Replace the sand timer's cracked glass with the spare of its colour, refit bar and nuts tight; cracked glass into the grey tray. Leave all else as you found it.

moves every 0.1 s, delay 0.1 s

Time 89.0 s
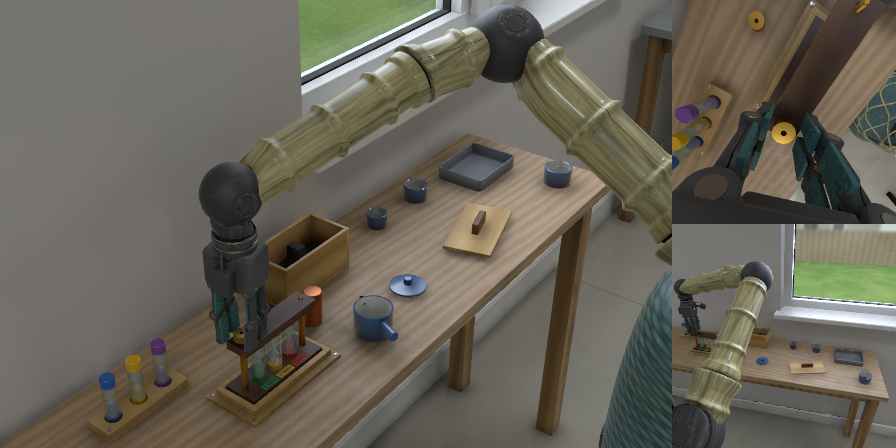C532 R463717528500600500591500459030e562630590

hold
R500500500500491500500
R500500500500470500495
R500500500500454500500
R500500500500448500500
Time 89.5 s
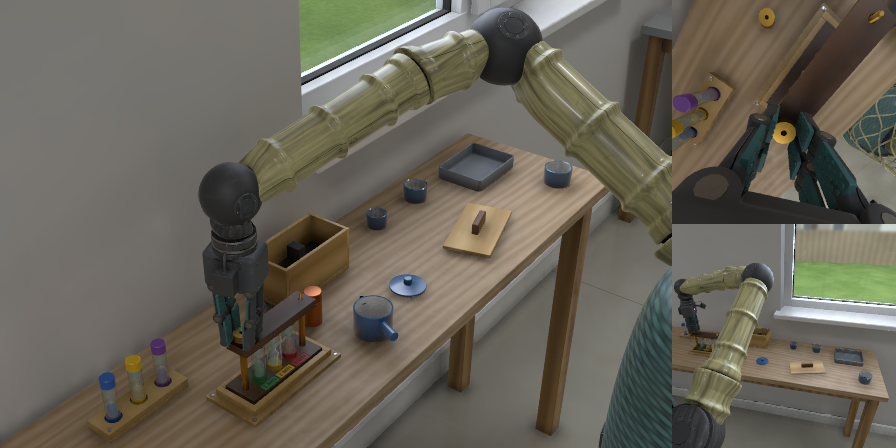C532 R463717528500600500598500478022e561632591

R501500500500446500500
R501500500500446500500
R500500500500446500500e496523511
R500500500500447500500
R500500500500448500500
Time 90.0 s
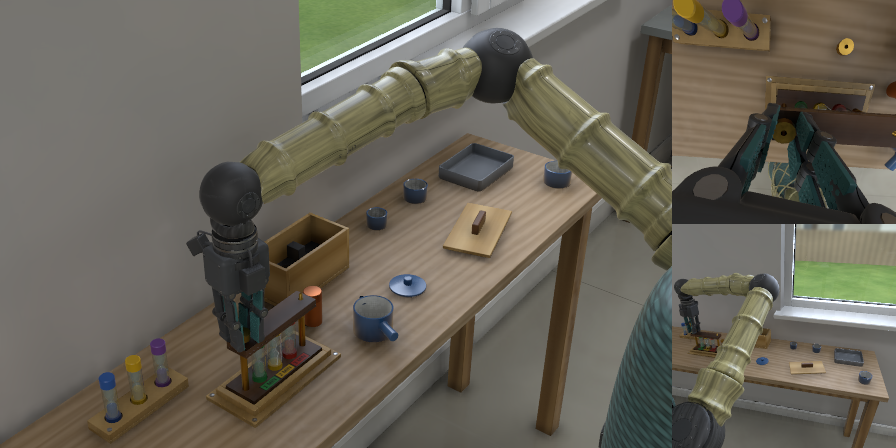C532 R463717528500600500570500571022e560643598

R501500500500449500500
R501500500500449500500
R500500500501449500500
R500500500501449500500e496516504
R500500500500448499500
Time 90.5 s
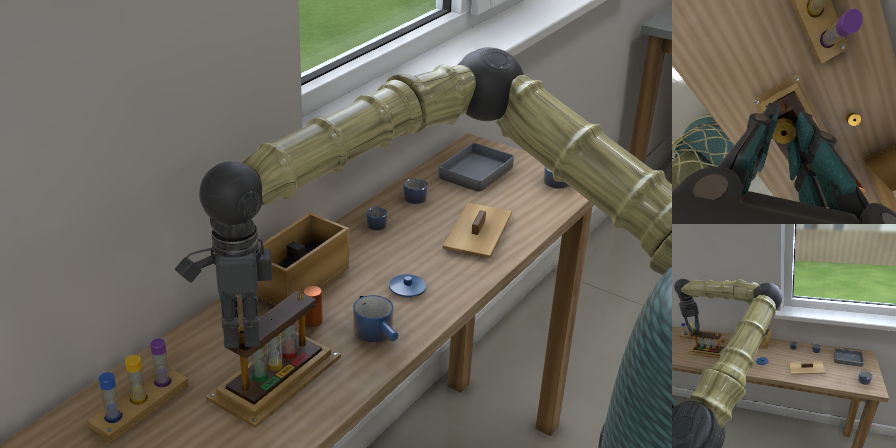C532 R463717529500600500480500598022e558652601

R500500500500448499500
R501500500501449500500
R501500499500449500500
R501500500500449500500e497516504
R500500500501449500500
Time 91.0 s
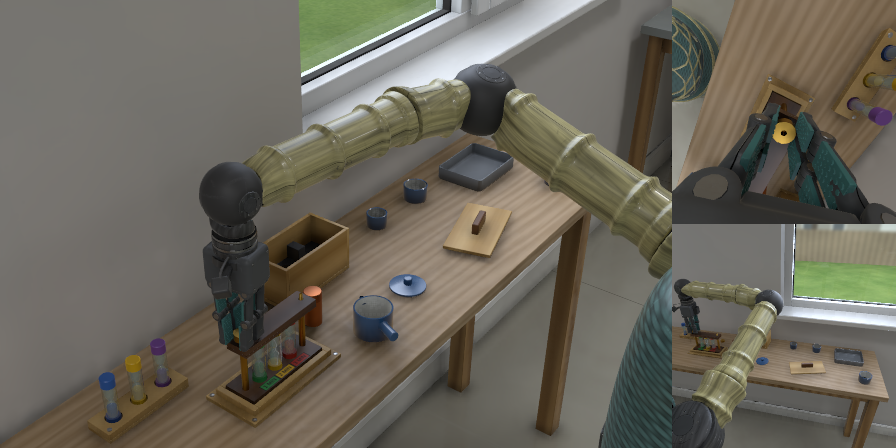C532 R463717528500600499408500538022e557659603

R500500500501449500500
R500500500500449500500
R500500500500449500500
R500500500501448500500
R501500500501449500500e497512501
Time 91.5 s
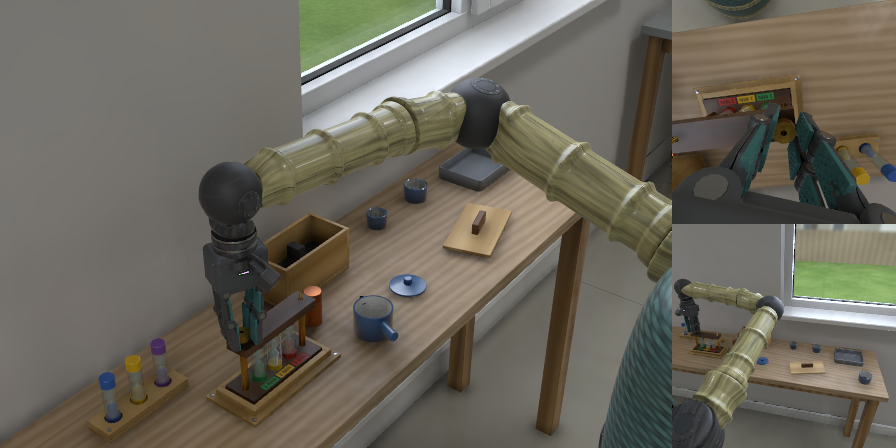C532 R463717529500600500416500445022e555666604

R501500500500449500500
R500500500500449499500
R500500500500449499500
R500500499500452500500
R500498500500470500500
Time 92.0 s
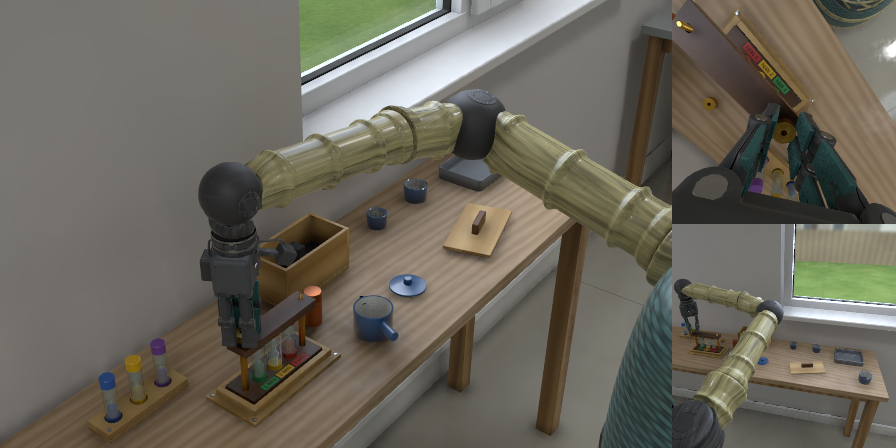C532 R463717529500600500498500400022e554671605

R500497500
R500496499500498500500
R500496499
hold
hold
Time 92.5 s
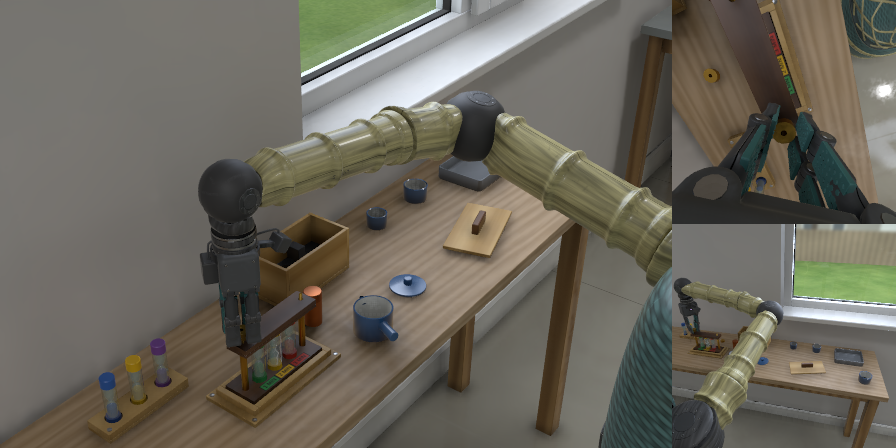C532 R463715529500600500525500403022e554671605

hold
R500487500500503500500e500496499
R499476497500508500500e498490495
R494475484501515500500
R487483470501521500500
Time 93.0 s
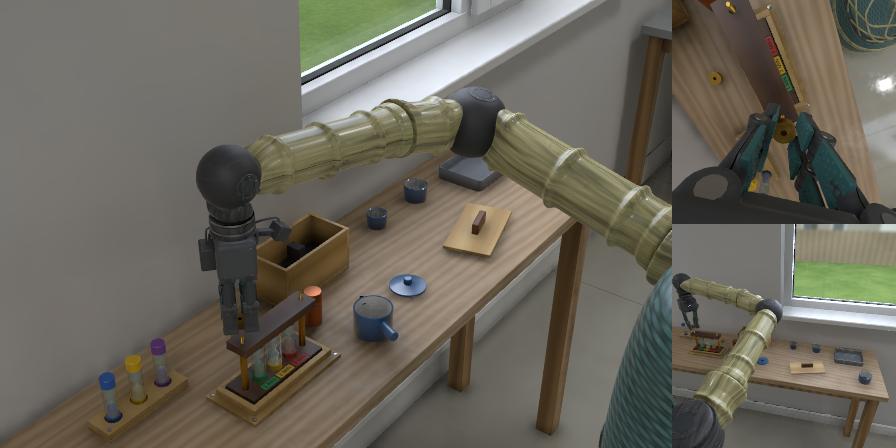C532 R462709528500600500517500401022e554669604

R482496461500524500500
R481508461500525501500
R486524471500526501500
R492538482500526501500
R497546493499525501500e494523501
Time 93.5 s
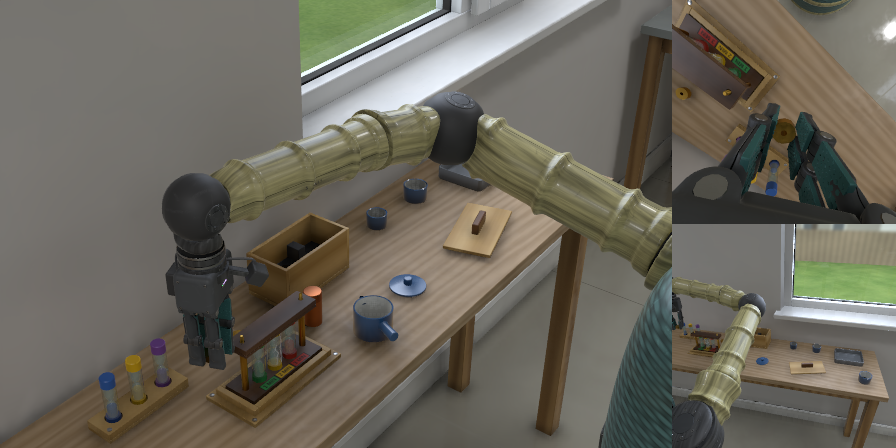C532 R454713509500600501470501405022e543665589

R499548498499523500500
R500546500500521500500
R500541500500518500500
R501535500500515501500
R500529501500512501500
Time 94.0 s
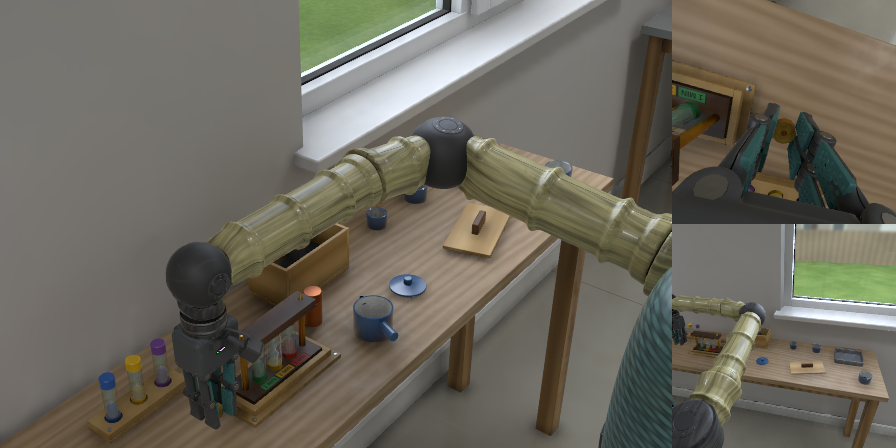C532 R453738508500600500435500424022e541676590

R500522500500507500500
R500515500500502500518
R501508500
hold
hold
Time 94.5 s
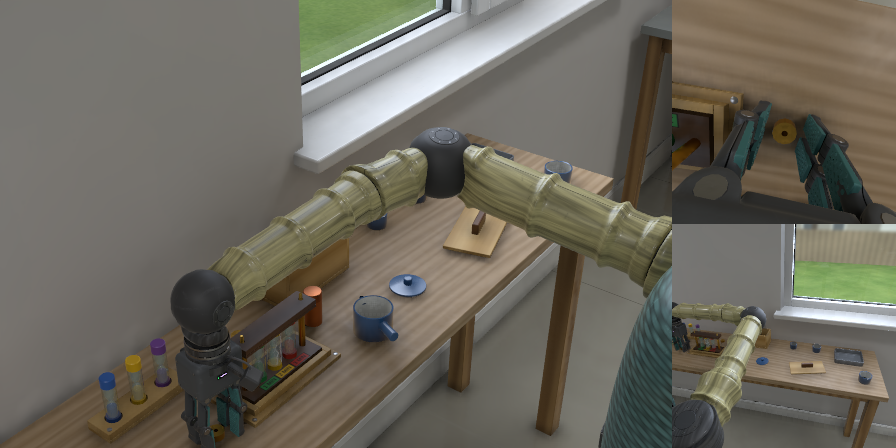C532 R453747508500600500429500430040e540681590

hold
R500500500
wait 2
R500487500500502500500
R500474500500505500503
R500462500500513500500
R500456499500522500504
R500453500500526500500e504475497
